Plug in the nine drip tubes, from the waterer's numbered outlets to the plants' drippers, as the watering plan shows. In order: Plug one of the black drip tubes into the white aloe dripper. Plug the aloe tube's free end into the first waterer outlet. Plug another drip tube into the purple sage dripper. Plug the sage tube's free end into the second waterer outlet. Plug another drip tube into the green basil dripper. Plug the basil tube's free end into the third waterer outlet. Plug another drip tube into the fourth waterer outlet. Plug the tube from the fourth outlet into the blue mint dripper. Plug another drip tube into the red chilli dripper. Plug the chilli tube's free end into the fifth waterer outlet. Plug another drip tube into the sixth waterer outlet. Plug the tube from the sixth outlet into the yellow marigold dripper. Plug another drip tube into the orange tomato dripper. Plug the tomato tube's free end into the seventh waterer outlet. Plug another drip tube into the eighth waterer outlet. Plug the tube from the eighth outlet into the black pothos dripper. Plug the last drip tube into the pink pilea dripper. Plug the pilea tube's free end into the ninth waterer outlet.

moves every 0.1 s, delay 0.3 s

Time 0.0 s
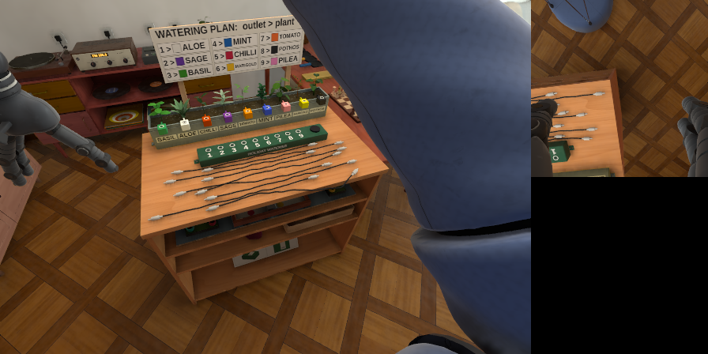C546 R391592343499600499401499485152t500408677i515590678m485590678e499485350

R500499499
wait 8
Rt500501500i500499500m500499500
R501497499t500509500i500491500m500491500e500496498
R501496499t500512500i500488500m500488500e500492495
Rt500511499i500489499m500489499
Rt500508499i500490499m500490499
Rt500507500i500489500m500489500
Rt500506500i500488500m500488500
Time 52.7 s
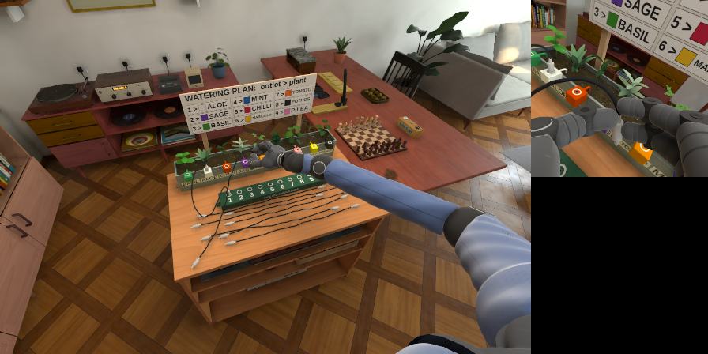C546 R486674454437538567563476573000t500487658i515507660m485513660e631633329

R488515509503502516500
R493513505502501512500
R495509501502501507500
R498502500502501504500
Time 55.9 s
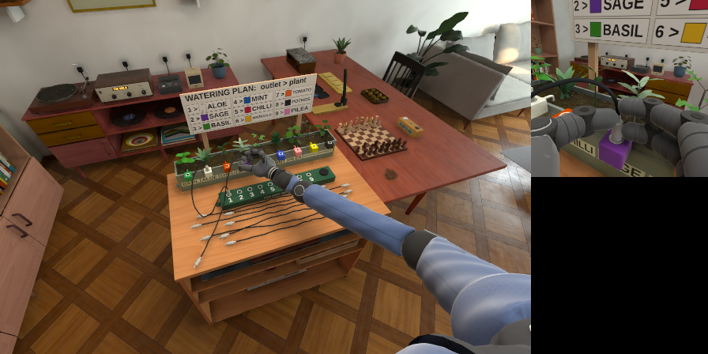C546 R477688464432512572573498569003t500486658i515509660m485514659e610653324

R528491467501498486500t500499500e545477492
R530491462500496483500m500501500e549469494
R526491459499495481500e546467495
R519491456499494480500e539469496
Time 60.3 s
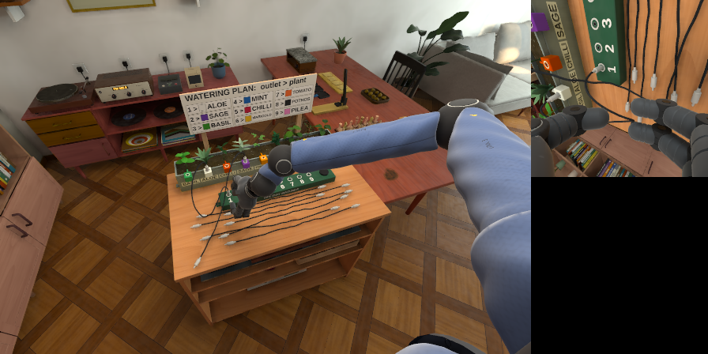C547 R469684393457581540518551416022t500477659i515521660m485521660e614580367

R465510459496485486500
R464510460496485486500
R466514460495485487500
R468518461495484488500
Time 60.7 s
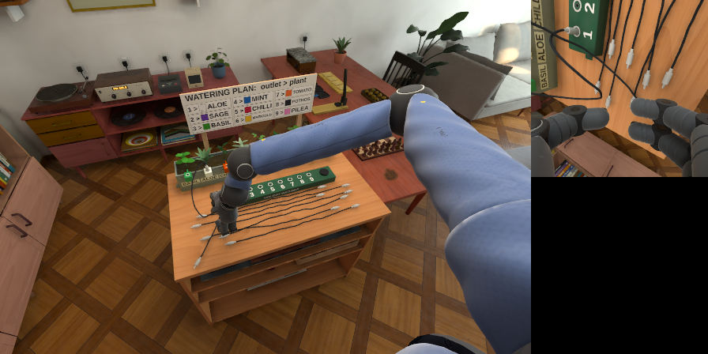C546 R455688376467590530544542421022t500477659i515521660m485521660e587577376

R472527466495484488500
R477534473495484489500
R484540483494484490500e459515494
R492541492493484490500e467516493
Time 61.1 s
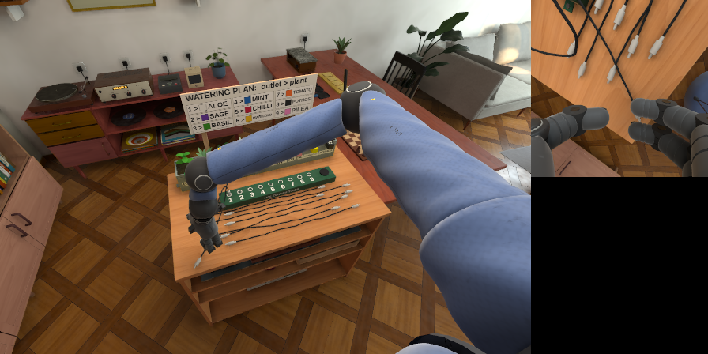C546 R442696360479596517568527432022t500477659i515521660m485521660e560577380

R497535498493484491500e474515493
R499527499493485492500e478511494
R499517500495488495500e482505496
R499511499497492497500
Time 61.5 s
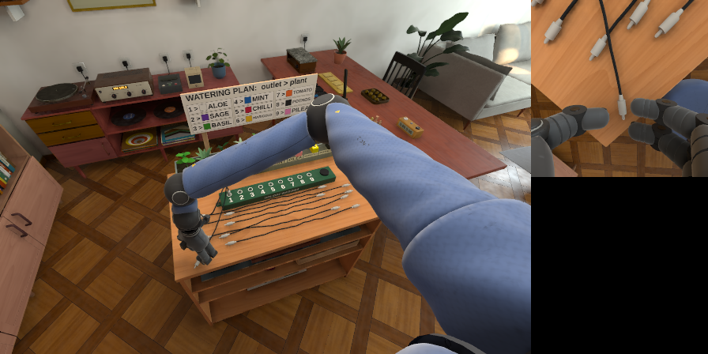C546 R437713353491600504585510449022t500477659i515521660m485521660e540583377

hold
R499500499499499499500
hold
hold
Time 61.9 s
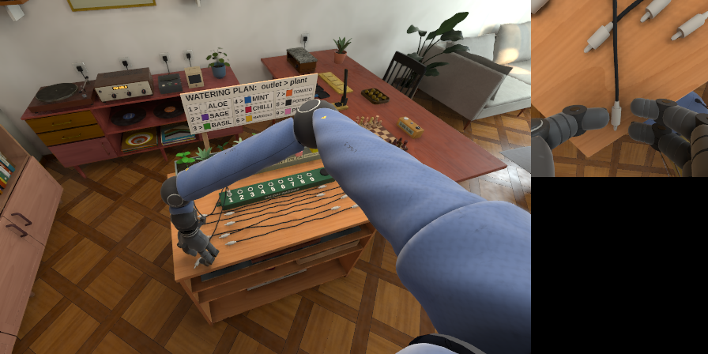C546 R437720353498600497593501462022t500477659i515521660m485521660e533585375

R498502501
R497504503
R497508503501501500500
R498512501
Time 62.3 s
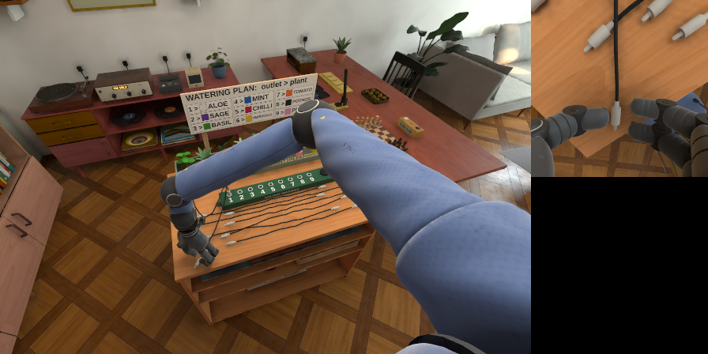C546 R437720354499600496593500463022t500477659i515521660m485521660e532586375

R499513500
R499510500t500505500i500496500m500495500
R499507499i500495500
R499504498t500505500i500495500m500495500
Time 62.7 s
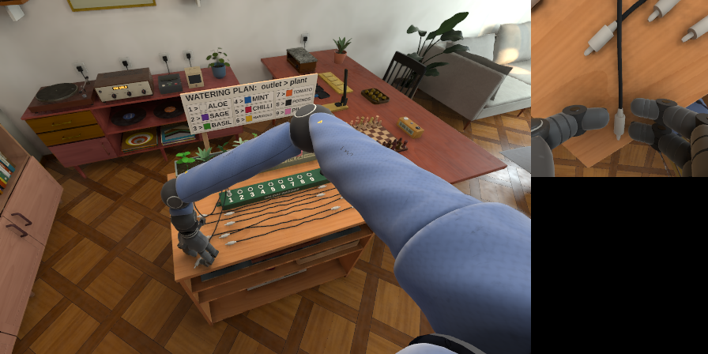C546 R436725355499600497592500462022t500477659i515521660m485521660e531588374

R499502499t500504500i500495500m500494500
Ri500495500m500495500
Rt500503500i500495500m500495499
Rt500503500i500495500m500499499
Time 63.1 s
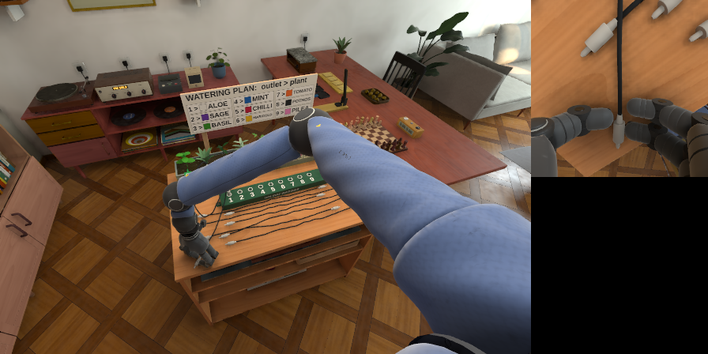C546 R436728355499600497593500462013t500482659i515517660m485517660e530590374

Rt500498500i500496500
Ri500496501
Ri500496501
Ri500496501
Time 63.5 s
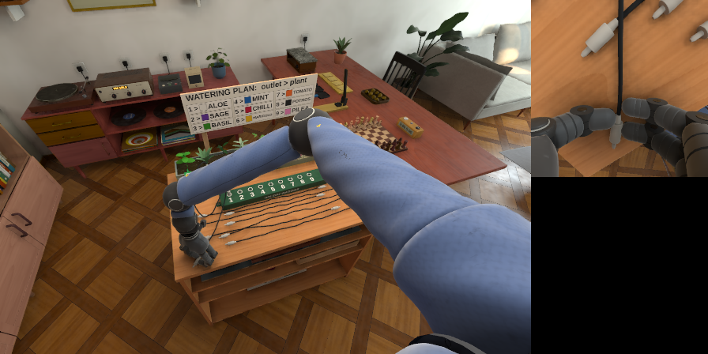C546 R436728355499600497593500462005t500484658i515511660m485513660e530590374

Ri500496500
Ri500496500
R499498499t500503499i500499499m500498499
R499494499t500509496i500495497m500494497
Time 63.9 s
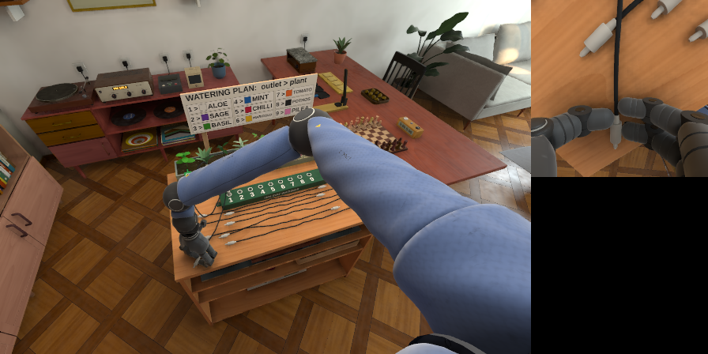C546 R436728355499600497592500462006t500482658i515507660m485513660e530590374

R499489499t500515492i500491494m500489494
R499485498t500515492i500489494m500488494
R499489498t500511494i500492496m500491496
Rt500507497i500495498m500493498
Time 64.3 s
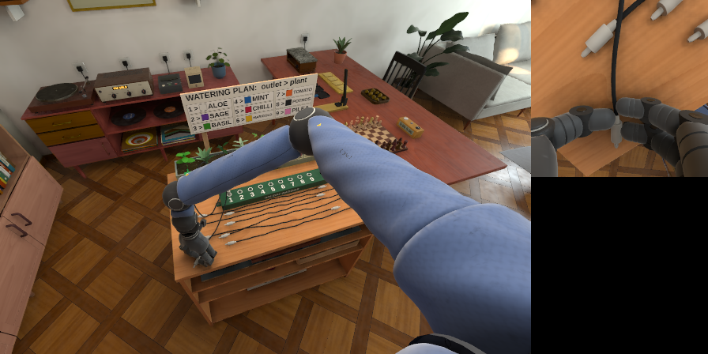C546 R436726355499600497592500462002t500485657i515505659m485512659e531590374

Rt500506497m500494498
Rm500494498
hold
R500498499
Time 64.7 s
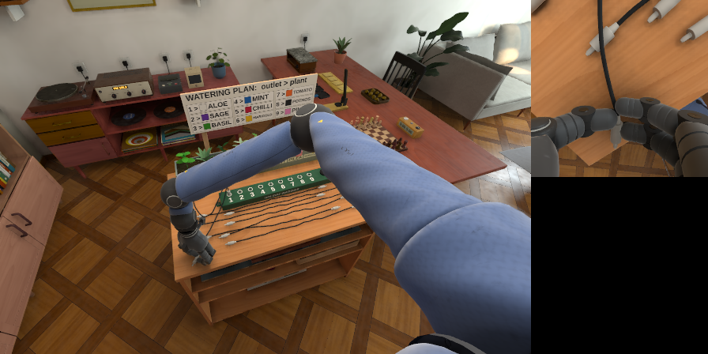C546 R436723355499600497593500462000t500486658i515504659m485512659e531588374

R500493499502503502500
R500486499505506504500
R501475499508509507500
R503465500510512509500
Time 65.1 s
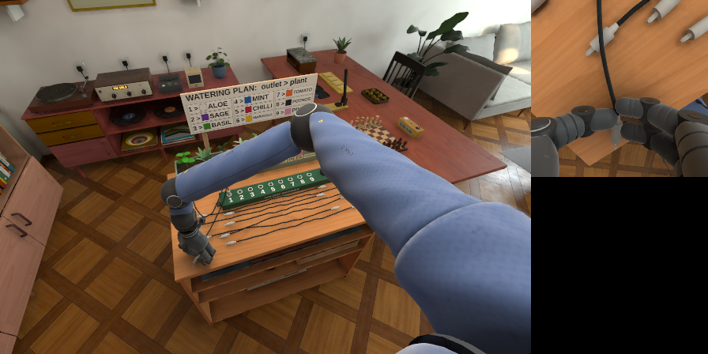C546 R436723355498600497592500462000t500486658i515504659m485512660e531588374

R509460508510513510500
R516460518510513511500t500508496i500494497m500492497
R522466528509513512500t500510495i500492496m500491496
R527473533509513512500t500511494i500491495m500490495e559489503
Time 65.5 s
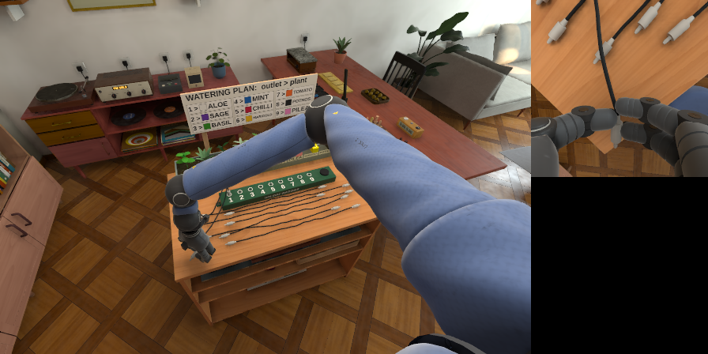C546 R437711356488599510585516449000t500486658i515504659m485512660e540584377

R529477536509513513500t500513492i500490494m500489494e562492499
R528479534508512513500t500515491i500489493m500487493
R522485526508511514500i500488493
R515490517506514515500m500487493
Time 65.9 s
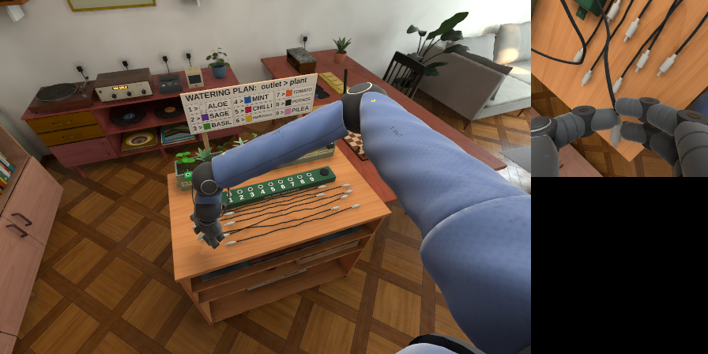C546 R446697369475593527569537438000t500486658i515504660m485511660e560577379

R507495507497526518500
R501498501487539521500
R498500499482545523500t500515490e518537486
R498500499480545523500m500487493
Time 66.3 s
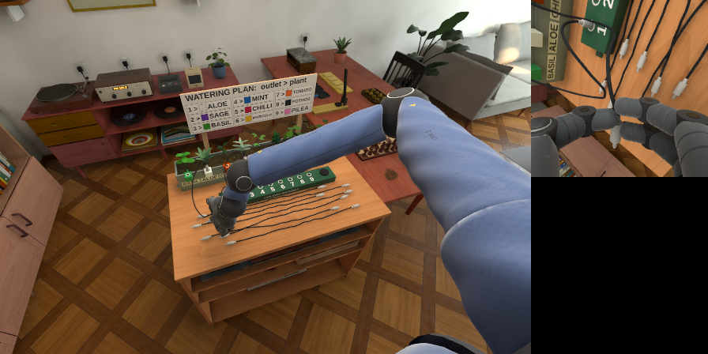C546 R455691380464584541545554429000t500487658i515504660m485511660e584579377

R498499499480545523500
R499499498480546523500e513535484
R499499498481546523500
R498499498481546523500
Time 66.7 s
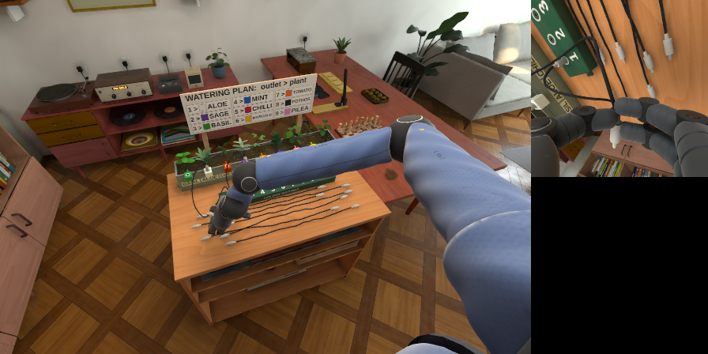C546 R455692380463583542474534410000t500487658i515503660m485511660e592594371

R498499498481545523500e509533482
R499499499481544523500
R499499499481544523500
R499499498480545523500e504531480
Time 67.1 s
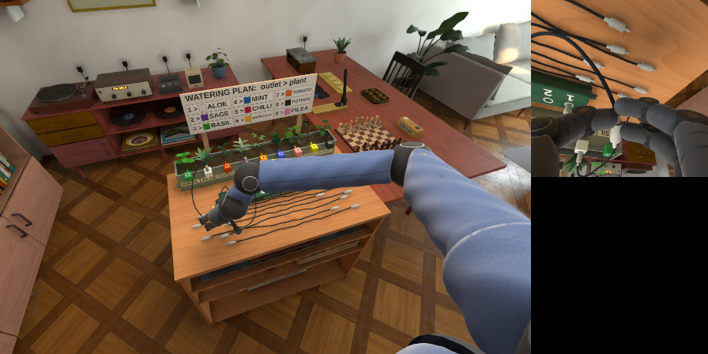C546 R455692380463583542417491445000t500487658i515503660m485511660e596609364

R498498498480546523500
R498498499480546523500
R498499499480546523500e500531478
R499499499481546523500
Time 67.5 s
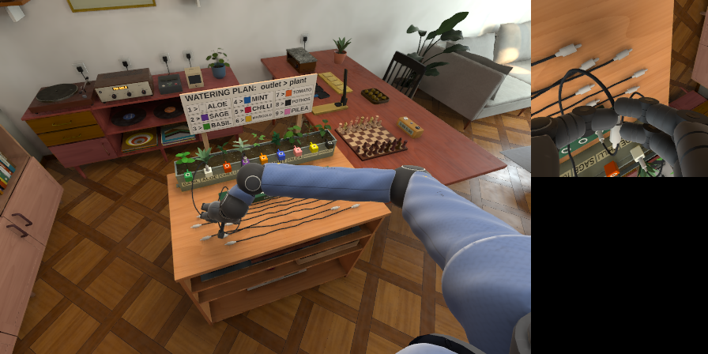C546 R455691380463583542412454512000t500487658i515503660m485511660e598622356

R499499499481546523500
R499499498480546523500e495531476
R498499499480546523500
R498499499482544522500
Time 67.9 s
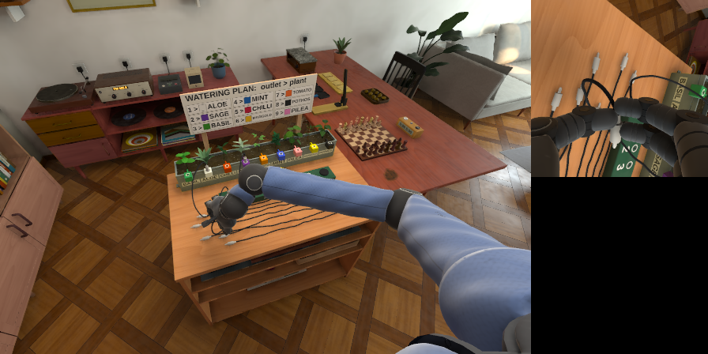C546 R455692380463583542461445574000t500487658i515503660m485511660e597636347

R501500502490531518500e509530465
R505501506500515514500e527526457
R509502510505507511500e539522454
R513502516507506511500e542516455
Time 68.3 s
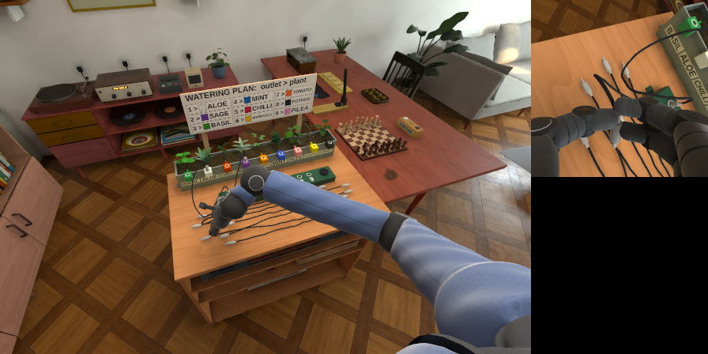C546 R455691381462582543531468589000t500487658i515503660m485511660e594649336

R517503523508506512500e541513456
R519505528508505513500e535514454
R523506534509505514500e531511456
R527506540510507516500e531504464
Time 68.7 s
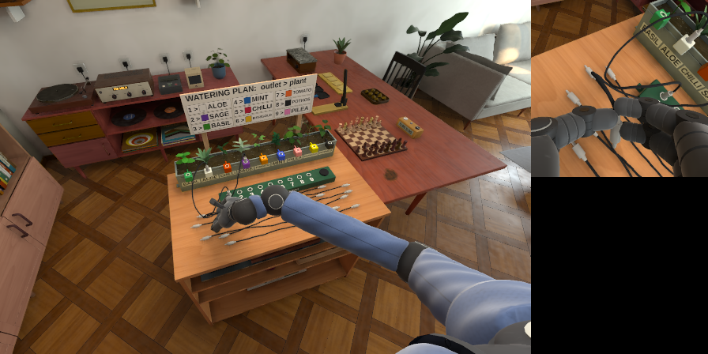C546 R459693387456574551548471583000t500487658i515503660m485511660e604659319

R529507543511507518500m500487493e527501473
R527508544511506519500e519502478
R522509545510506519500e507505483
R516509546509505518500
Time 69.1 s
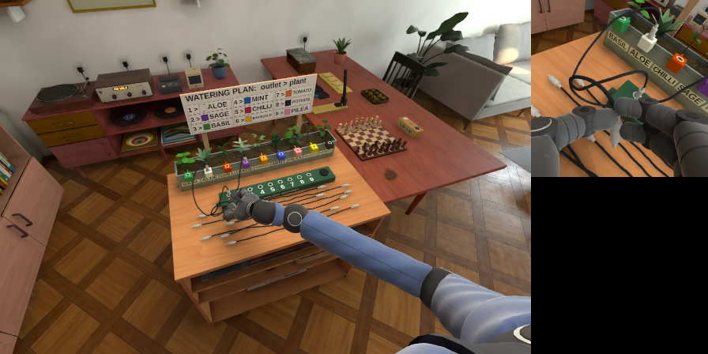C546 R469696403447558562561474575000t500487658i515503659m485511660e616664303

R501509543509505518500
R488509538509504519500
R481509528509504519500e461520496
R484508521509503518500
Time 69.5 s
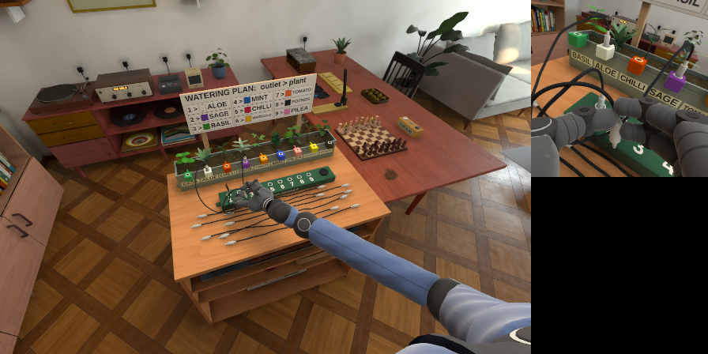C546 R477700423440535572572484568000t500487658i515503659m485511660e619665296

R488506512507502514500
R493504506504501508500
R496501502502501504500t500514492i500490494m500488494
Rt500511494i500492496m500491496
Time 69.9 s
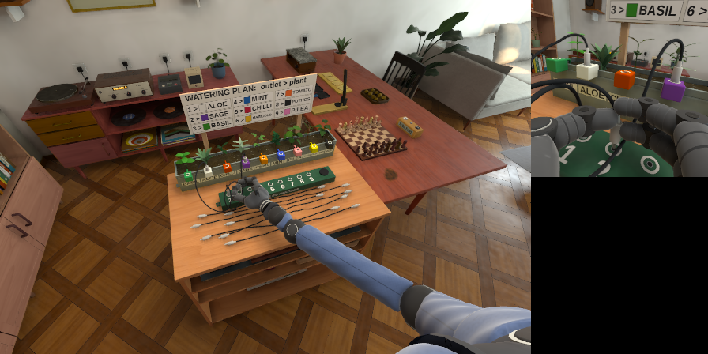C546 R471704434437511577577497563000t500487658i515503659m485511660e605673294

Rt500507496i500495497m500493497
R499499499
Rt500508496
R500501499
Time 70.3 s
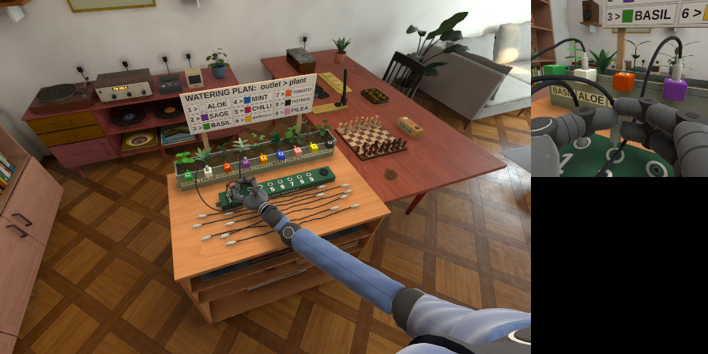C546 R470705436438505578578500563000t500486659i515503660m485511660e600676293

R502502498
R502503498
R500503499
R499504499
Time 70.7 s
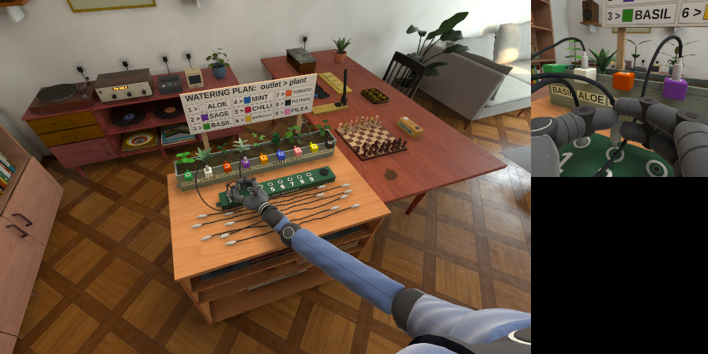C546 R471705436438505578578500562000t500486659i515503660m485511660e600676293

R499503499
hold
R499500499
hold
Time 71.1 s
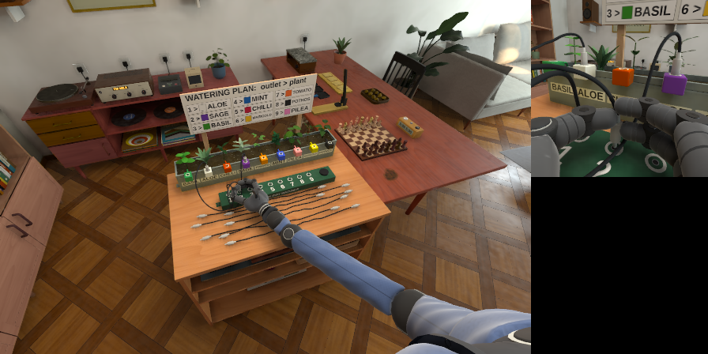C546 R471707435438505578578500562000t500486659i515503660m485511660e600676292

hold
hold
hold
hold
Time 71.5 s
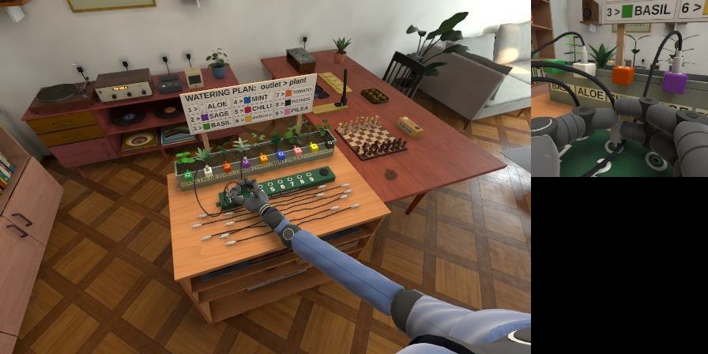C546 R471708436438505578578500562000t500486659i515504660m485511660e599676292

hold
hold
hold
hold
